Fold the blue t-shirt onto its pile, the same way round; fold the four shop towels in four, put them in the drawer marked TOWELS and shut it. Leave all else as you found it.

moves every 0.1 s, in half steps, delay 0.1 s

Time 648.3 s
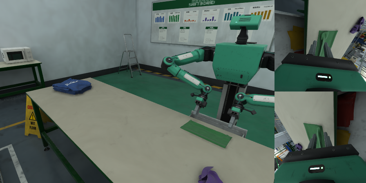C522 R614653512459581457556559558030e568570582 L659654470459580457445441442030e750591435

R507472507512500489500 L504472507512500486500
R504478504509500492500 L504478504507500490500
R503488503 L503488503504500496500
hold
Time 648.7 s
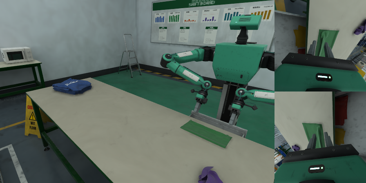C522 R615650512463585462558553561030e566566583 L659650470463585462441447439030e749588434

L501498501
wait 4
R500500500 L500500500
hold
hold
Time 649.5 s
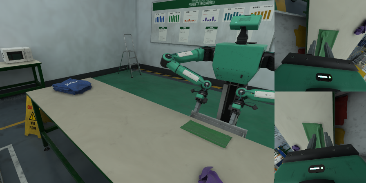C522 R615650512463585462558553561030e566566583 L659650470463585462441447439030e749588434

R501498501
hold
R499496499501498499500 L500498503500498500500
R493494496506494497500 L497494506503494500500
R485492490510488496503 L494490508507488502500
R476492484513480493500e496462510 L491488511510482502500
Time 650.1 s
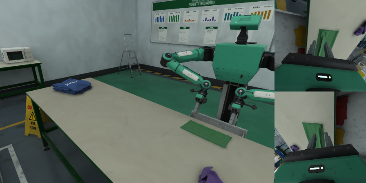C522 R613649510468588464555548568033e566563584 L658649471465586463446449433030e748588434

R472492482516476493500e496454507 L487488512511480500503
R472490482516476493500 L485490514511480500500
R475492482517476492500 L483492514513480502500
R475492482517476492500 L481490515513478502500e472504505
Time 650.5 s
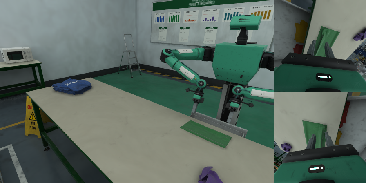C522 R607647506478593471544536582033e565554585 L654647473470589466457455421033e743590435

R476494484517476492500 L481494515511478500500
R478494485516476493500 L480494516510480502500
R476494484516476493503 L478496518511480503500
R478496485516476493500 L478496518513478502503
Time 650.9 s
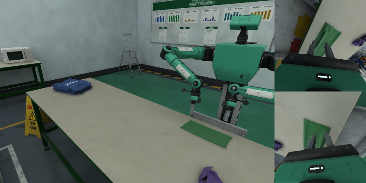C522 R601647502488597479530523593036e566549584 L650647477474591469471462412033e736592437

R481496485517476492500 L477496519513478502500
R483498485517476492500 L474498519510478502500
R483498485517476495500 L474498519510480502500
R483498488517474495500 L474498519513480502500
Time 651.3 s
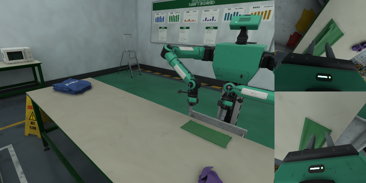C522 R598647499495599489515512598036e567548581 L644647480477593472484468407036e730596439

R483498488516474493503 L474498519513478502500
R486498488516476493500 L473498521510478502503
R488500487511476495500e511506473 L471500522508476500500
R486502485504474496500 L468500522508474500500
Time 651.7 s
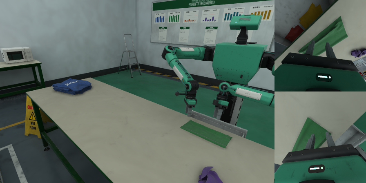C522 R594647496501600500497500600039e569549576 L638647484481595476501476403039e723600443

R486504485499472496500 L468504522508472500500
R488506487497472497500 L467506523507472499500e455512526
R488508487497472497500 L465508525507470499500
R489510486499472496500 L461510526507470499500
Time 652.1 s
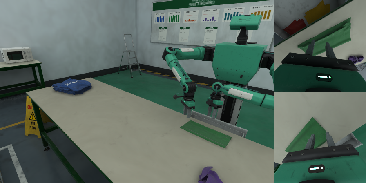C522 R591648493504600499476502597039e569552575 L631648489487597478522482404039e714603449

R489514486499472496500 L461514526507472499500
R491514484497472497500 L458514526507472499500
R490516487497474497503 L457516527508470500503
R492518488499472496500 L454518530508470500500
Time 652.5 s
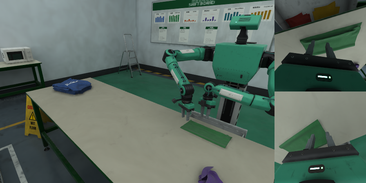C522 R588652489507600500455504589042e570557573 L620652495493598482544487411042e704607457

R492520488499472496500e509522480 L453520528507470499500
R493522490499472496500 L451520530507472499500
R493520490497474497500 L454520530507474499500
R495520491499476499500 L457518527506474500500e461504543
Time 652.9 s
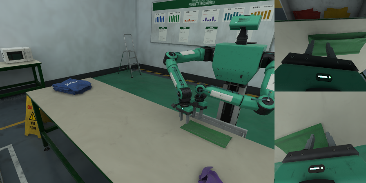C522 R586657487510599500438506578042e571561571 L609657501497599487562491422042e694611467

R496518493499480499500 L464516523506478500500e465500536
R499512496499486499500 L473512518504484502500
R501506499499490499500 L484508512503490500500
R501500499500496500500
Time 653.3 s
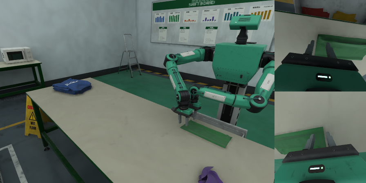C522 R585660486511599501430507571042e572565570 L604660504499599489570493429042e689611473

hold
R503498500
hold
hold
hold
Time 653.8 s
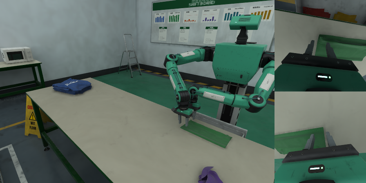C522 R585660486511599501430507571042e572565569 L604660504499599489570493429042e689611474

R504496499
L503496500
hold
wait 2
R501504501 L503506500501502501500
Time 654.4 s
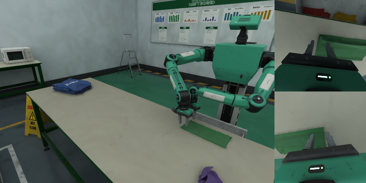C522 R586660486511599501430507571042e572565569 L604660504499599489570493429042e689611473

R500512503501502501500 L503514500
R500514503501504501500 L504518499501502501500
R500514503 L503516500501504501500
R500514503501502501500 L503516500
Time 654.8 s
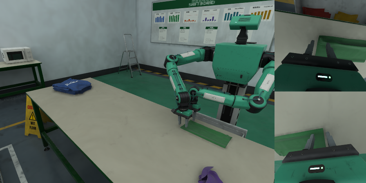C522 R585663486511599502432506573042e573566569 L604663504498599490568494427042e690613474

R500514503501504501500 L503514500499502501500
L504508502500502503500
hold
L503498500500500500500
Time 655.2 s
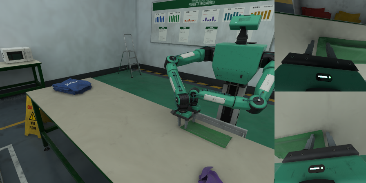C522 R585665486510599502433505574042e573568568 L604666504497599490567495426042e691614474

hold
hold
R501506501 L501506501
R503512500 L503512500
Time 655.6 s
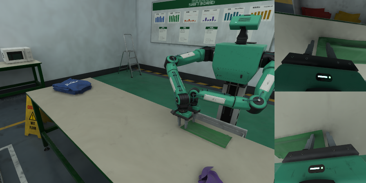C522 R585666487510599502433505574042e573568568 L604667504497599490567494426042e691614474

L503510500
R503502500
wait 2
L501500499
L501502499
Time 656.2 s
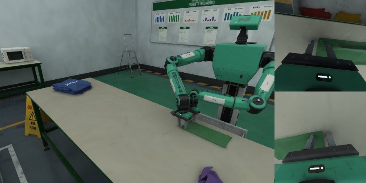C522 R585666487510599502433505574042e573569568 L604668504497599490567494426042e691614474

hold
hold
R504502499499500499494 L504502499500500500494
R507502496497500497488 L506502497499500499488
R509500495 L507502493
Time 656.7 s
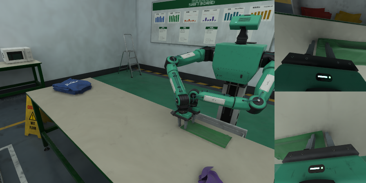C522 R585666486510599502433506574030e573569568 L604668504498599489567493426030e691614474

R510500493497498497490 L507502493499500499492
R510502493496498496500 L509502492497500497500
R509500495494500497497 L509502495496500496494
R509500495493500496500 L509502495496500496500
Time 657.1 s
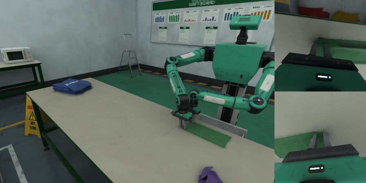C522 R586666485512599499433509574018e573570569 L605668502500599487567491426017e691614474

R510502493493500493492e500506503 L509502495493500496494
R510502493490500490500 L509502495490500493500
R510502493488500490496 L509502495489500488496
R509502495490500493500 L509502495492500491500
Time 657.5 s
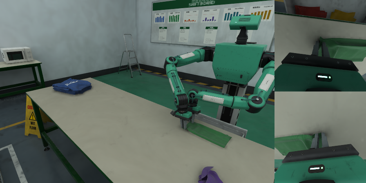C522 R587666484518598493434517573006e572571571 L606668501505598481566483427005e688612475

R507500496494500494500 L507502493494500494503
hold
L506502494
R501502499500500500503 L504502496499500501497
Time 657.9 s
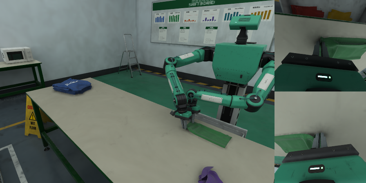C522 R588666483521597491434521572005e572572572 L607668501508598479566480428007e687612476

R501502499500500500495
hold
R503502500 L504502499
hold
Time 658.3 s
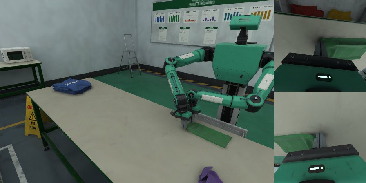C522 R588666483521597491434521572002e572572572 L607668500507597479566479428002e688612475

hold
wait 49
R497500506503500503500
R493500510506500506500
R491498514507500507500
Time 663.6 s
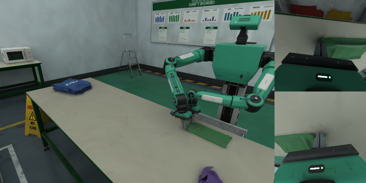C522 R587666484519598492434519572002e572571572 L607668500507597479566479428002e688612475

R491498514507500507500
R490498512506500506500
R491496511506500506510
R494496508506500506507
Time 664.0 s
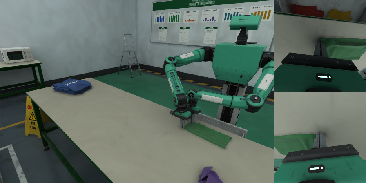C522 R585666486516599496433514573002e571570572 L607668500507597479566479428002e688612475

R500496503506500506508
R503494500507500504500
R503492497506500506515
R503490497504500504500
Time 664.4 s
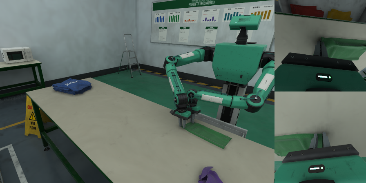C522 R585665487512599500433508574031e572568570 L607668500507597479566479428002e688612475

R506488497504500504511
R509484495504500504500
R510484493504500504500
R507490496
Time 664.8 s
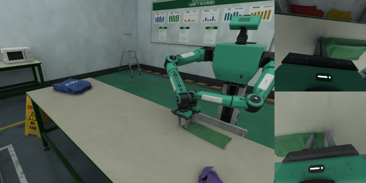C522 R586662486509600503433504574042e573566567 L607668500507597479566479428002e688612475

hold
hold
R503504503503502500500
R506508506
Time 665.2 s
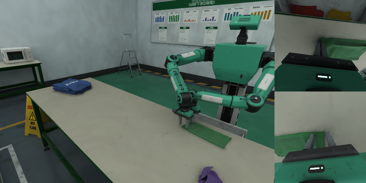C522 R586663486508600504433503574042e574566567 L607668500507597479566479428002e688612475

R508510509503502500500e504506493
R508510509503502500500e504502496
hold
hold
